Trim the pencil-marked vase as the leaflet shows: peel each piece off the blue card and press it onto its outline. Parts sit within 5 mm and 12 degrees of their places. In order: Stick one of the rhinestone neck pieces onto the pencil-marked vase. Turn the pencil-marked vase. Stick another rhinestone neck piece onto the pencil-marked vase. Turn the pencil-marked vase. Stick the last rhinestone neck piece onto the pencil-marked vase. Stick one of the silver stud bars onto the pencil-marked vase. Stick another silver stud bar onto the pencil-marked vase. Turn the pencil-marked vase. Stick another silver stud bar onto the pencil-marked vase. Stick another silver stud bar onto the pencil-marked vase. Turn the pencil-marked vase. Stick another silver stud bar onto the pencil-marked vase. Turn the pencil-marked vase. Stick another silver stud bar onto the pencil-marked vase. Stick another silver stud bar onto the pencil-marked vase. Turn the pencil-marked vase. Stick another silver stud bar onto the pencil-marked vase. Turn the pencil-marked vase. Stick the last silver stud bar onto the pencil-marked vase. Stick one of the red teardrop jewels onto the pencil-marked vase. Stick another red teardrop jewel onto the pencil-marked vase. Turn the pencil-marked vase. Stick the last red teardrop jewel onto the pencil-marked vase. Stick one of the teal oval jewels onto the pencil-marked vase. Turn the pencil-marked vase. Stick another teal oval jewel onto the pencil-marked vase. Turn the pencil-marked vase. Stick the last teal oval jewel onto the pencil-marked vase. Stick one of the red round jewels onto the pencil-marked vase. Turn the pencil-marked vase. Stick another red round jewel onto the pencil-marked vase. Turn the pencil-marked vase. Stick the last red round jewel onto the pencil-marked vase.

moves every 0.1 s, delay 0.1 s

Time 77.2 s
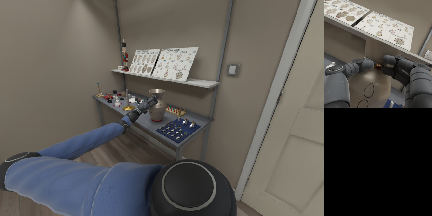C523 R479578495553472580572463441020t500478659i515521660m485521660e381589330 E428522

R503497498499496501500t500499500e500497502
R503497497
R501498499501501500500
R499499499
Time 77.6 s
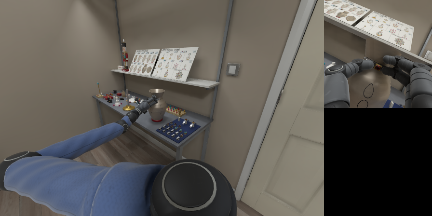C523 R479577495552473581572463442021t500477658i515521660m485521660e380588330 E428522

R498500497
R499501496
R499501496
hold
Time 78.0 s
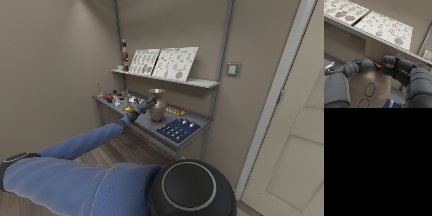C523 R479578495553472580571463440021t500477658i515521660m485521660e380589329 E428522

R500499498
hold
hold
hold
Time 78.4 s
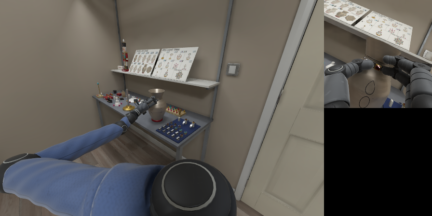C523 R478579494553472580571463440021t500477658i515521660m485521660e380590329 E428522

R501498500
R502497501500500499500
R502496501
R502496502500501500500
R501496502500502500500
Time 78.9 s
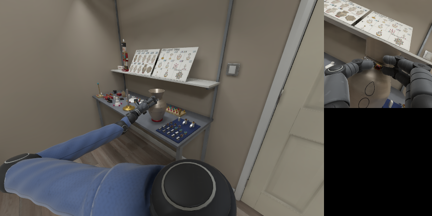C523 R479578495553472580571463440021t500477658i515521660m485521660e381590329 E428522

R501497502501502500500
R502497500500499500500
R504497498499496501500
R502497498500499500500
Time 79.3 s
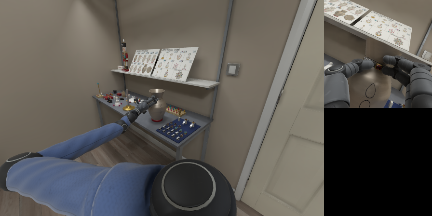C523 R479578496554472579570463439021t500477658i515521660m485521660e381590330 E428522

R500497500501503499500t500500501m500501501
R500498501500501500500e501499504
R503498498499496501500t500500501e500496502
R503497497499497501500
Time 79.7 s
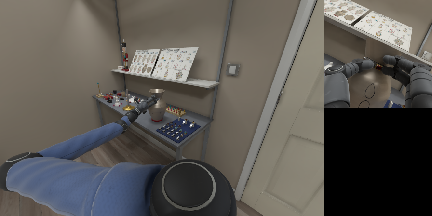C523 R479578496554472579570462439021t500478658i515521660m485521660e381589330 E428522

R501498498500501500500
R499499499
R498500498501501500500
R499501496
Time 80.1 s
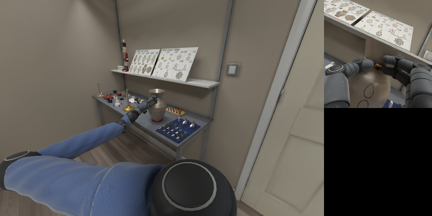C523 R479578495553473580571462440020t500478659i515521660m485521660e380588330 E428522

R499502496
hold
hold
hold
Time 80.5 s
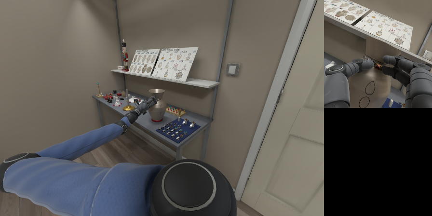C523 R479579494553472580571463440021t500478659i515521660m485521660e380589329 E428522

hold
R501497499
R502496499
R502495500
R502496501
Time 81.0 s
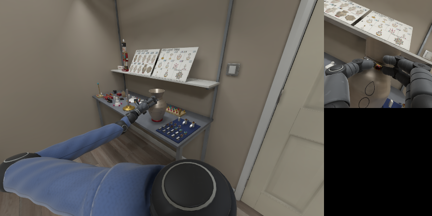C523 R479578495553472580571463440021t500478659i515521660m485521660e380589329 E428522

R501496502501502499500
R500497502
R502497500500499500500
R505497498499496501500
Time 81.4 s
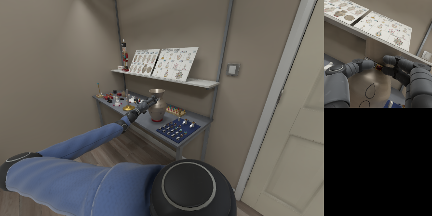C523 R479578496554471579570463439021t500478659i515521660m485522660e381590330 E428522

R503497499500499500500m500499500
R499498501501503499500
R499498500500501500500
R503498498499496501500t500499500
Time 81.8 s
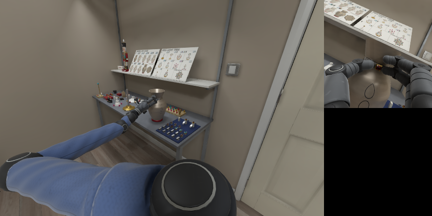C523 R479578496554471579570462439020t500478659i515521660m485521660e381590330 E428522

R503497497500497501500
R500498498501501500500
hold
R499499498e500500501
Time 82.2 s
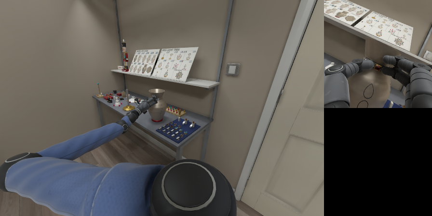C523 R479578495553472580571463440021t500477658i515521660m485521660e381590330 E428522

R499500496
R499502496
R499501497
hold
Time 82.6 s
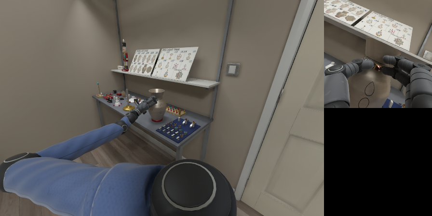C523 R479578494553472580571463440021t500477658i515521660m485521660e380589329 E428522

hold
hold
R502498499
R503497500
R503497501
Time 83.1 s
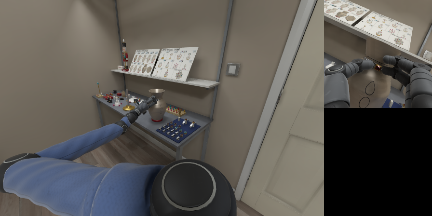C523 R479578494553472580571463440021t500477658i515521660m485521660e380589329 E428522

R502496502
R501496502500502500500
R500497502501503500500
R502497500500499500500
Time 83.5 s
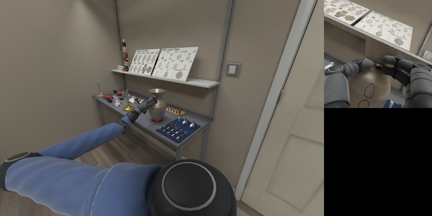C523 R479578495554472580570463439021t500477658i515521660m485521660e381589330 E428522

R505497498499495501500
R503497499500499500500
R499498501501503499500m500501500
R499498500500501500500
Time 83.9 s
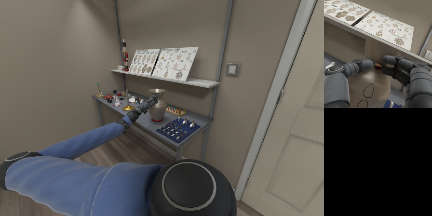C523 R480577496552472581572463441021t500477658i515521660m485521660e381589330 E428522

R503497498499496501500t500500501e500496502
R503497497500497501500
R501498498501501500500
R499500499
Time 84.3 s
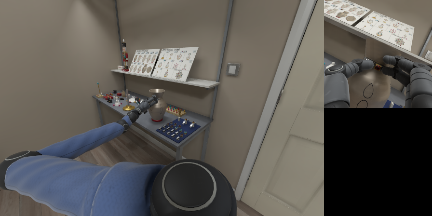C523 R480577496551473581572463442021t500477658i515521660m485521660e381588330 E428522

R499500498
R499501496
R499501496
hold
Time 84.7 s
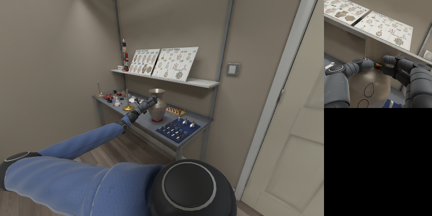C523 R479578495553472580571463440021t500478659i515521660m485521660e380589329 E428522

R500499498
hold
hold
R501498500500501500500
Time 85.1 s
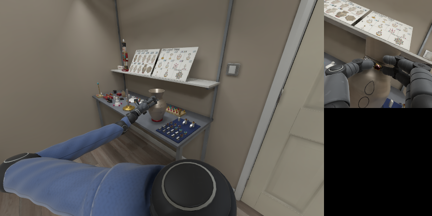C523 R479578494553472580571463440021t500478659i515521660m485521660e380589329 E428522

R501497501
R501496501
R501496502
R501496502501502499500
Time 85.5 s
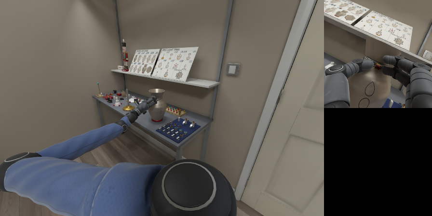C523 R479578495554472580571463440021t500478659i515521660m485521660e381589329 E428522

R501497502501503499500
R503497500500499500500
R504497498498495501500
R502497498499499501500t500499500
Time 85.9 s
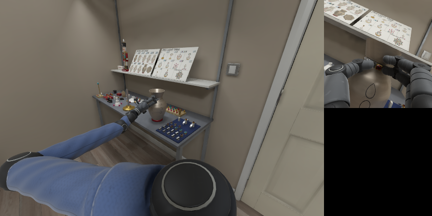C523 R479578496554471579570463439020t500478659i515521660m485521660e381590330 E428522

R499497500501504500500
R500498501501501500500
R503498498499496500500e500499501
R503497497499497500500
